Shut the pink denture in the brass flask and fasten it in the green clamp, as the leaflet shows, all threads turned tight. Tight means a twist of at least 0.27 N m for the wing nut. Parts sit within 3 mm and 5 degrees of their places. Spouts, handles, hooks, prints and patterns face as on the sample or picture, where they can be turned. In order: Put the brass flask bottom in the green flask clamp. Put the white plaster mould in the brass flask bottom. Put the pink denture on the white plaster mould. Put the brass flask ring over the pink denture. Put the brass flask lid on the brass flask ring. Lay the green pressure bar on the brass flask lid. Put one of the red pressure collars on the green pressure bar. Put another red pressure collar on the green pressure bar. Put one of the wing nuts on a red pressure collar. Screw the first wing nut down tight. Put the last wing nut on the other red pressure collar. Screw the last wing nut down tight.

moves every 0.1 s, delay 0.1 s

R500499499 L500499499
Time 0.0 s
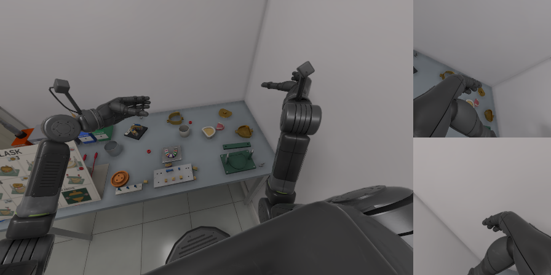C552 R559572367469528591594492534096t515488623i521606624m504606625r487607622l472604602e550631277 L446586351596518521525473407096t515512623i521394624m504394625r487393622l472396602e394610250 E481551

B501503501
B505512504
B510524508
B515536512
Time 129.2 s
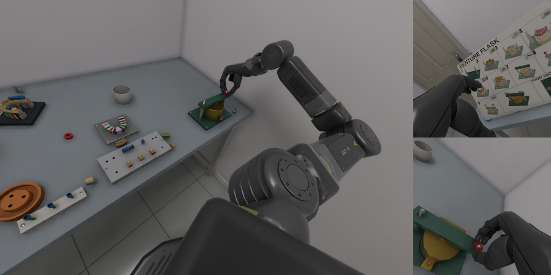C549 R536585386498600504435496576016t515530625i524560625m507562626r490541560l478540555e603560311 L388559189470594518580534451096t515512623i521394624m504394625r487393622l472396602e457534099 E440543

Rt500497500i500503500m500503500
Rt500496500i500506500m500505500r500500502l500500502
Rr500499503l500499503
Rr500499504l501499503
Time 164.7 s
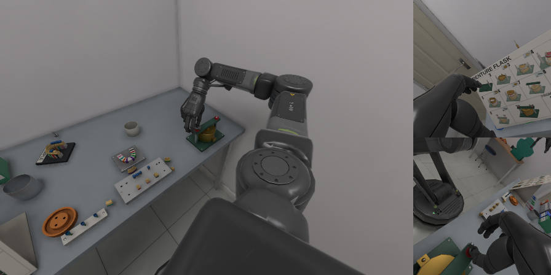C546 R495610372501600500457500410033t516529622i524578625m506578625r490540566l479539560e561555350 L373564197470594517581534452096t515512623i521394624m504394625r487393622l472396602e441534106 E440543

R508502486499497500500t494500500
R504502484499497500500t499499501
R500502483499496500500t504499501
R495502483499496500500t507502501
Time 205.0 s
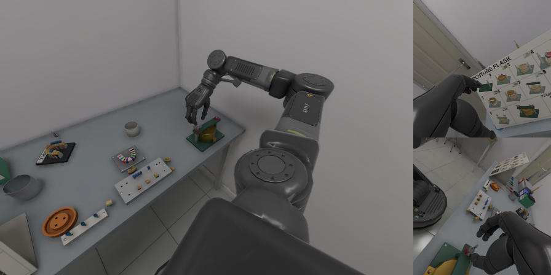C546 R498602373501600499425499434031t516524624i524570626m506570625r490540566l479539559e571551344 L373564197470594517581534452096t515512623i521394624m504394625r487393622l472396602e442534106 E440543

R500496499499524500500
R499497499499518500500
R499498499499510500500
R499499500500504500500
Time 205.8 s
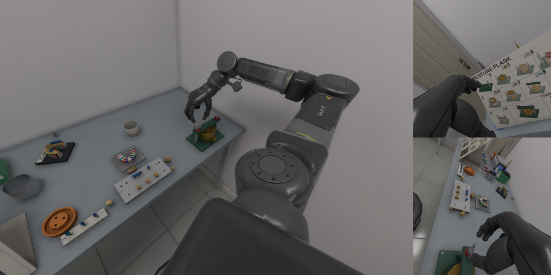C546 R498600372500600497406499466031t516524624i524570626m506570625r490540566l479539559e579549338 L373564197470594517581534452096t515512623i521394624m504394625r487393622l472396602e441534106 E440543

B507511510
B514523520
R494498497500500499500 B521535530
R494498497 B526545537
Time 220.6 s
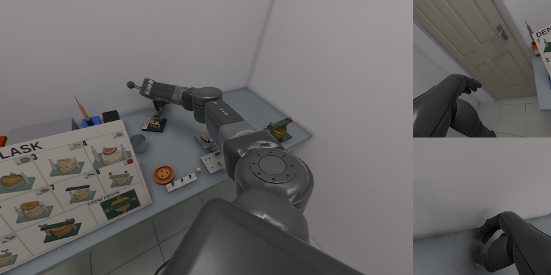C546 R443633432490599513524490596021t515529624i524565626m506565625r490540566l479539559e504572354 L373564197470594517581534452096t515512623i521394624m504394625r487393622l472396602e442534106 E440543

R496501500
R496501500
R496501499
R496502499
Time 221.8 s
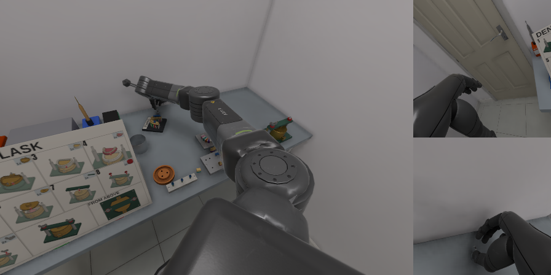C546 R440629431490599513524489596021t515529624i524565626m506565625r490540566l479539559e503570354 L373564197471594517581534452096t515512623i521394624m504394625r487393622l472396602e442534106 E440543

R502490497
hold
hold
hold
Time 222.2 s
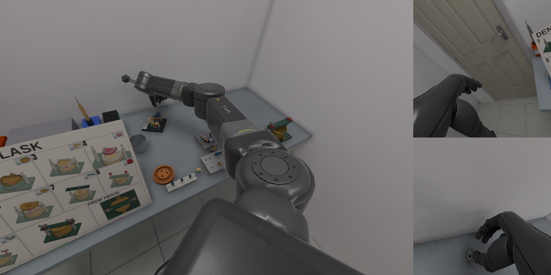C546 R441625430490599513524489596021t515529624i524565626m506565625r490540566l479539559e505568355 L373564197471594517581534452096t515512623i521394624m504394625r487393622l472396602e442534106 E440543

R500505500502500499500t500495500i500505500m500505500
R499511500503501499500
R498516499503501499500
R498515499503501499500
R499513499
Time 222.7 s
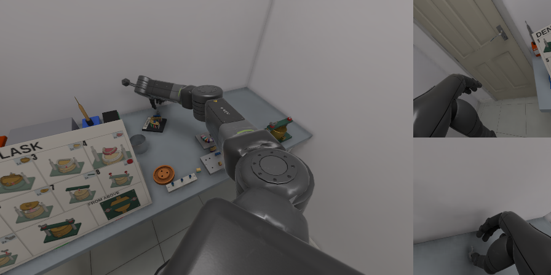C546 R441629430491598516525486596030t515524624i524569626m506569625r490540566l479539559e504570354 L373564197470594517581534452096t515512623i521394624m504394625r487393622l472396602e442534106 E440543

R501511500
R501510500
R501508500
R504505499e502499501
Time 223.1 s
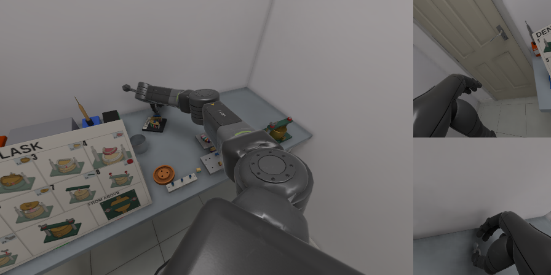C546 R440634430492598518525485596030t515524624i524570626m506570625r490540566l479539559e502573353 L373564197471594517581534452096t515512623i521394624m504394625r487393622l472396602e442534106 E440543

R507502498
R509499499
R509499500
R509499502
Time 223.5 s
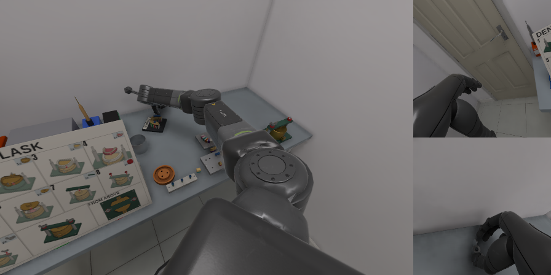C546 R442635430492598518525484596030t515524624i524570626m506570625r490540566l479539559e504573354 L373564197470594517581534452096t515512623i521394624m504394625r487393622l472396602e442534106 E440543

R507499503
R507499505
R507499506
R506499507
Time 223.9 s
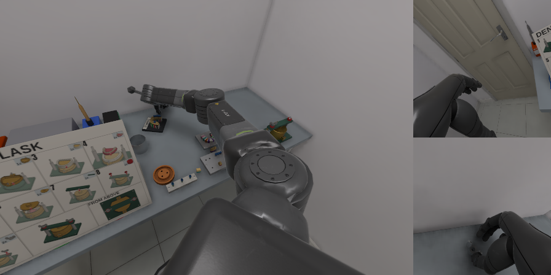C546 R445635431492598518525485596031t515524624i524570626m506570625r490540566l479539559e507573355 L373564197471594517581534452096t515512623i521394624m504394625r487393622l472396602e442534106 E440543

R504498507
R501493504
R500487500
R499483498500498500500
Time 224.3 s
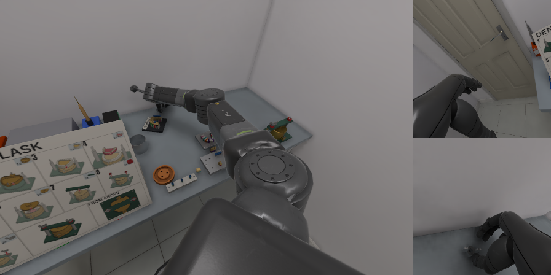C546 R447635433492598518525485596031t515524624i524570626m506570625r490540566l479539559e507572354 L373564197471594517581534452096t515512623i521394624m504394625r487393622l472396602e442534106 E440543

R499483497499495499500
R496487496497487497500
R494491495495480495500
R491493494494474494500
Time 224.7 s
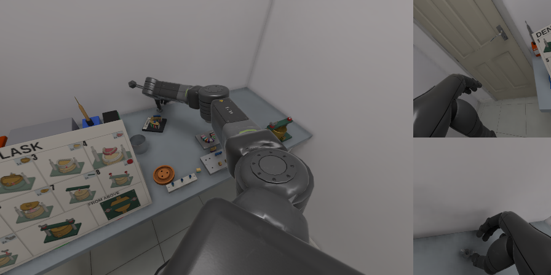C546 R446629432492598516517486597031t515524624i524570626m506570625r490540566l479539559e510570356 L373564197470594517581534452096t515512623i521394624m504394625r487393622l472396602e442534106 E440543

R491492494494473494500
R492493495494476495500
R494494496495481496500e499493501
R495496497497487497500
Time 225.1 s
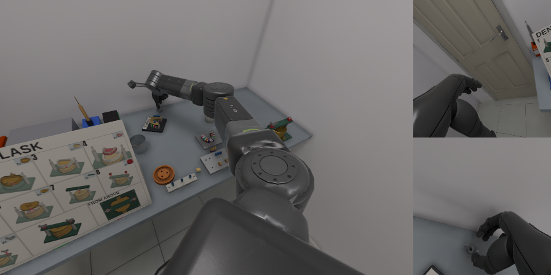C546 R443627430497600505482494598031t515524624i524570626m506570625r490540566l479539559e512568357 L373564197470594517581534452096t515512623i521394624m504394625r487393622l472396602e442534106 E440543

R497497498499492498500
R499498498499496499500
hold
R501499500
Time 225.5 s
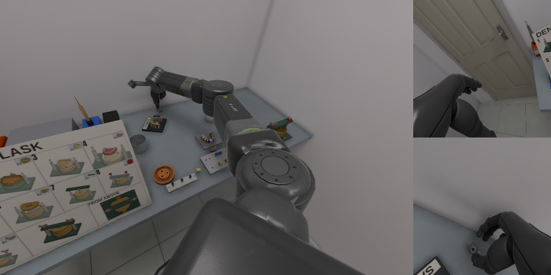C546 R441626429499600502469498595031t515524624i524570626m506570625r490540566l479539559e512566357 L373564197470594517581534452096t515512623i521394624m504394625r487393622l472396602e442534106 E440543

hold
hold
R501503501500505500500t500501500i500499500m500499500
R503509503500510500500t501510498i499494499m500496499r500500499
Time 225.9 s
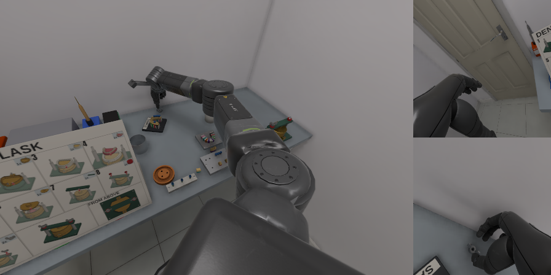C546 R442626429499600502469498595031t515524624i524570626m506570625r490540566l479539559e512566357 L373564197470594517581534452096t515512623i521394624m504394625r487393622l472396602e442534106 E440543

R504518503501513500500t500502500i500497500m500498500r499500500
R505524504501513500500t500506499i500497499m500497499
R503525502500509500500t501517495i499491497m500492497r500501498l500501498
R501519501t500501500i500499500m500499500r500500501l500501500
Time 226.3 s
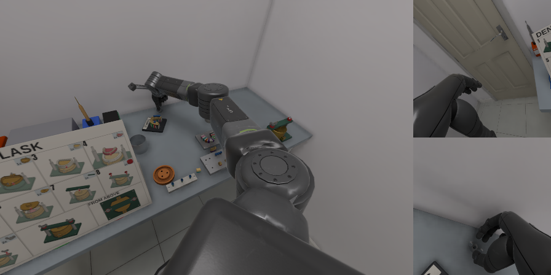C546 R443632430500600502484498599022t515529624i524566625m506567625r490540566l479539559e508569355 L373564197470594517581534452096t515512623i521394624m504394625r487393622l472396602e442534106 E440543

R500510500t501507498i500496499m500496499r500500499l500500499
Rt500488504i501505502m500504503r500500501l500500501
Rt499487503r500500501
Rt499485503m500503501
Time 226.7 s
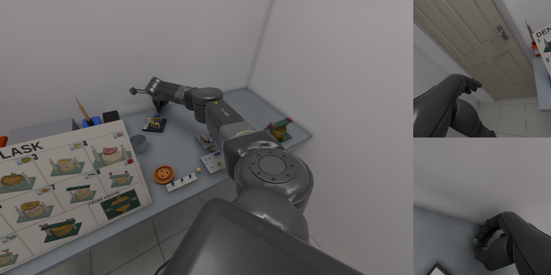C546 R443637431499600502487498599010t516537622i523562624m506563624r490540565l479539558e505572355 L373564197470594518581534452096t515512623i521394624m504394625r487393622l472396602e442534106 E440543

Rt499493501
Rt499494501
hold
Rt499503501i500495500m500496500
hold
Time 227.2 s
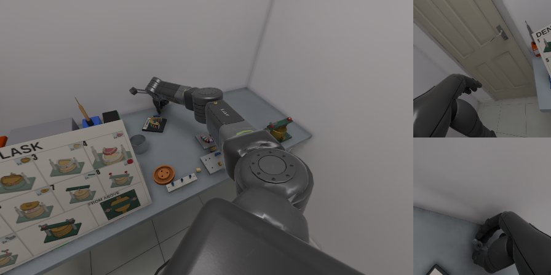C546 R443637431499600502487498599023t515528624i524565626m506566625r490540566l479539559e505572354 L373564197470594517581534452096t515512623i521394624m504394625r487393622l472396602e442534106 E440543

Rt500504500i500494500m500496500
Rt500506500i500495500m500496501
Rt500507500m500496501
Rt500505500i500498500m500498500
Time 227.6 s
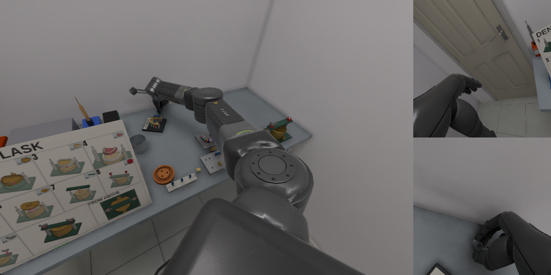C546 R443637431499600502487498599015t515530625i524559626m506561625r490540566l479539559e505572355 L373564197470594518581534452096t515512623i521394624m504394625r487393622l472396602e442534106 E440543

Rt501507498i499496499m500497498r500500499
Rt501509497i499495499m500496498r500500497l500500497
R501501501t501508497m500497498
R501499501t501509497r500500497l501500497
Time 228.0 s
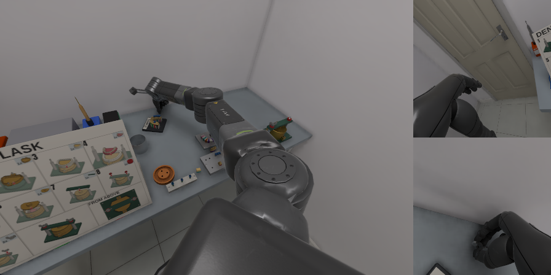C546 R443637431499600502487498599010t515533625i524556626m507559625r490540565l478540558e505572355 L373564197470594518581534452096t515512623i521394624m504394625r487393622l472396602e442534106 E440543

R501494500i499497498m499496498r500500497l501501498
R500487500i499496498l501501498
R500479499t500505499i499497499m500497499r500500497l500500498
R501474499r500501498l500501498
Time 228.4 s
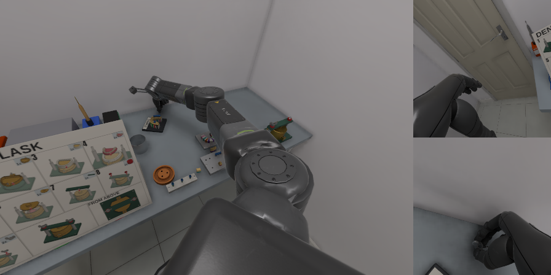C546 R443635430500600502487498599009t515534624i524556625m506559625r490540561l479540555e506571355 L373564197471594517581534452096t515512623i521394624m504394625r487393622l472396602e442534106 E440543

R501474499
R500479499r500502499
R500488499
R500494499
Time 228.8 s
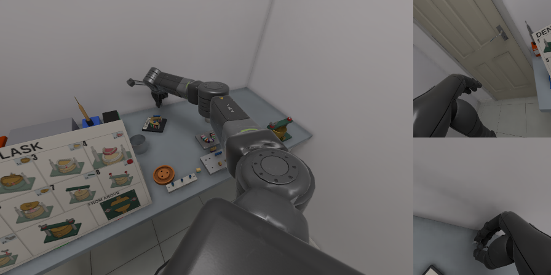C546 R443626430500600502487498599010t514533625i524556626m507559625r490541559l479541553e508567356 L373564197470594517581534452096t515512623i521394624m504394625r487393622l472396602e442534106 E440543

hold
hold
R500499500
hold
hold
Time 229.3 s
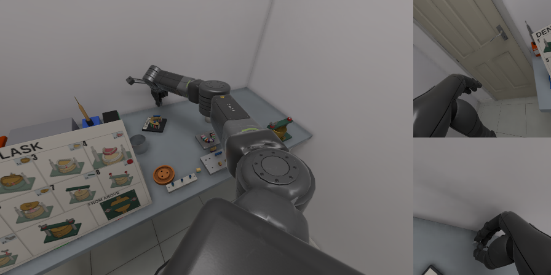C546 R443625430500600502487498599010t514533625i524556626m507559625r490542559l479541553e509567356 L373564197470594517581534452096t515512623i521394624m504394625r487393622l472396602e442534106 E440543

R501493495
R503486490
R506476484e522487505
R508469479e524484506
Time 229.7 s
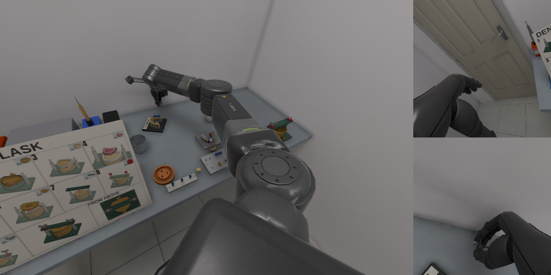C546 R444622428500600502487498599010t514533625i524556626m507559625r490542559l479541553e511566357 L373564197471594517581534452096t515512623i521394624m504394625r487393622l472396602e442534106 E440543

R508461473e527483505
R509458470t501507498l500499500e525485504
R508461472t501508498e521488502
R507466477i499496499r500500499l500500499e515489501
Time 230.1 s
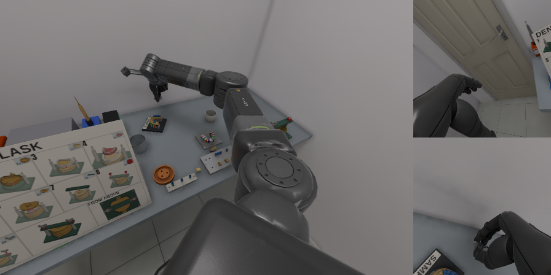C546 R447608419500600502487498599010t514533625i524556626m507559625r490542559l479541553e522559358 L373564197471594517581534452096t515512623i521394624m504394625r487393622l472396602e442534106 E440543

R505475482m499496499e511491500
R503483488i499496498r500501498
R501491494t501507498m500497499
Rt501505499i500497499r499500500
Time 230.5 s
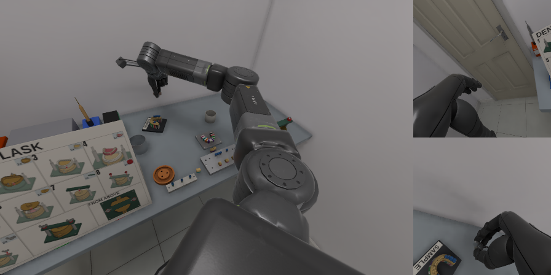C546 R448598411500600502487498599009t514533625i523556626m506559625r490542557l478541552e526556359 L373564197470594517581534452096t515512623i521394624m504394625r487393622l472396602e442534106 E440543

Rr500499501l501500501
hold
Rt501506498r500500501
B498499495
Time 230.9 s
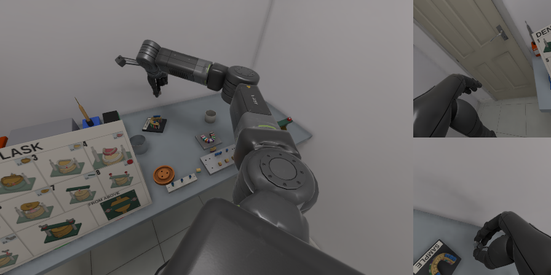C546 R449598411500600502487498599010t515533625i524556626m506559625r490542558l479541553e527556359 L373564197470594517581534452096t515512623i521394624m504394625r487393622l472396602e442534106 E440543

B493496482
B485493464
R504499500 B479490449
B475488441
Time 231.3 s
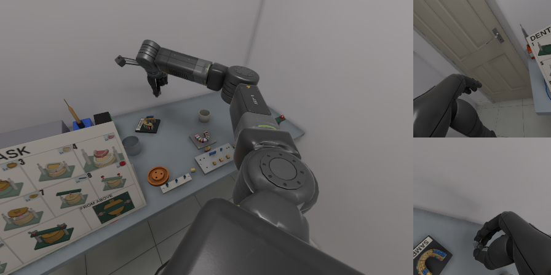C546 R449598411500600502487498599009t515533624i524556626m507559625r490542558l479541553e528556359 L373565197471594518581534452096t515512623i521394624m504394625r487393622l472396602e443534106 E440543

B475488441
B478490448
B485493462
B492496480
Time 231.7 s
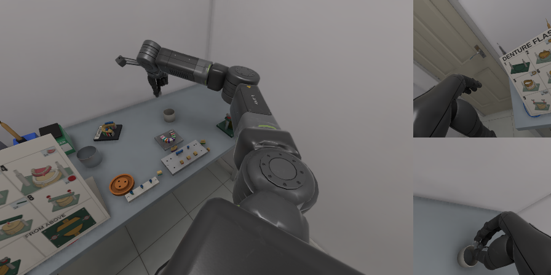C546 R448598411499600502487498599009t515533624i524556626m507559625r490542558l479541553e526556358 L373564197470594517581535452096t515512623i521394624m504394625r487393622l472396602e441534106 E440543

hold
hold
hold
hold
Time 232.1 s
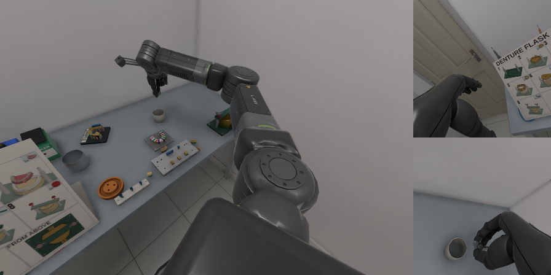C546 R448598411500600502487498599009t515533624i524556626m507559625r490542558l479541553e527556359 L373565197470594517581534452096t515512623i521394624m504394625r487393622l472396602e442534106 E440543

hold
R510499500503503502500
R519500501507507504500
R533501502512512507500
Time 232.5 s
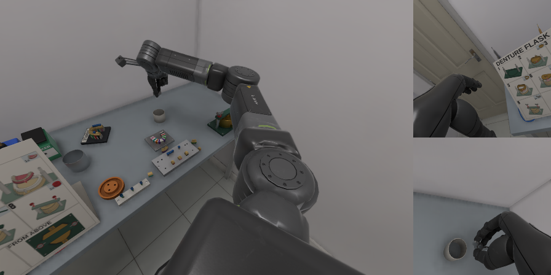C546 R449598411499600503488497599009t515533624i524556626m507559625r490542558l479541553e528556359 L373564197470594517581534452096t515512623i521394624m504394625r487393622l472396602e442534106 E440543

R544502503515516510500
R553503504515520511500
R557503505513522510500
R560503506508523507500
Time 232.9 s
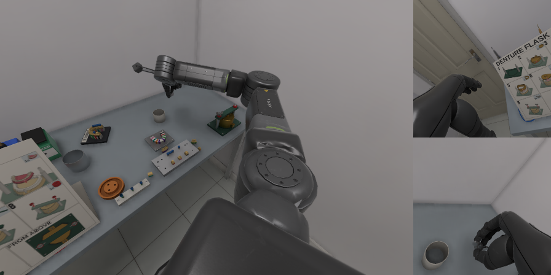C546 R465599413490597523511478597009t515533624i524556626m507559625r490542558l479541553e544557356 L373564197470594517581534452096t515512623i521394624m504394625r487393622l472396602e442534106 E440543

R560503508503523505500
R561502509500524504500t500505499
R561502509499524503500
R562502508498524503500
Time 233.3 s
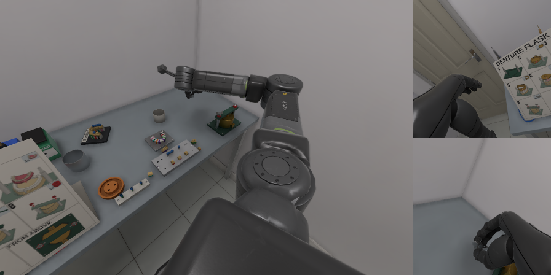C546 R489600416491594533542473587009t515533624i524556626m507559625r490542558l479541553e558556352 L373564197470594517581534452096t515512623i521394624m504394625r487393622l472396602e442534106 E440543

R561503508498524503500
R561502509498524503500
R560502509497524503500
R559502510490523502500
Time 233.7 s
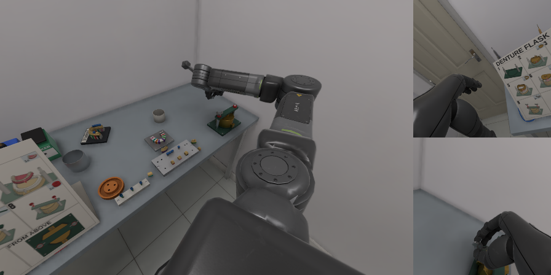C546 R514601419497594533570478568010t514533625i524556626m507559625r490542558l479541553e566554347 L373564197470594517581534452096t515512623i521394624m504394625r487393622l472396602e441534106 E440543

R557502511484523502500
R552503511480521502500
R545506509481518502500
R528511506487512501500t501506499
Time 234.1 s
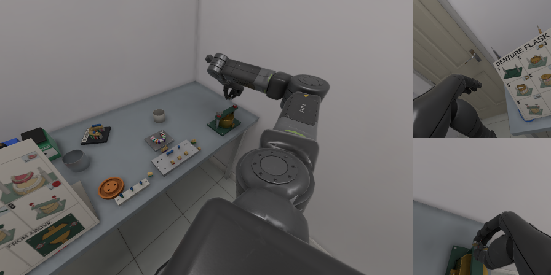C546 R538602423502599515588491546010t514533625i524556626m507559625r490542558l479541553e568553346 L373564197470594518581534452096t515512623i521394624m504394625r487393622l472396602e441534106 E440543

R514514503494506500500
R503511501
hold
hold
